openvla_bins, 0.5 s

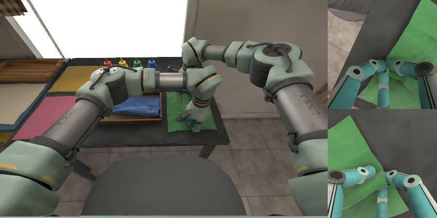R 110 -97 728, -1 57 82, 83 -46 33, 11, tips 0 -21 144, 0 0 141, -16 9 143. L 129 81 576, 0 70 71, -89 -32 33, 4, tips 0 16 145, 3 1 145, -11 -4 146. Base. Head 0 50. Camera 511, 0 -64 -77

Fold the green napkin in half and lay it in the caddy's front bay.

128 129 127 128 128 128 10 128 133 127 124 125 127 131 126 127 128 128 128 128 128 128 0 128 128 128 128 128 128 128 128 128 128 128 128 128 128
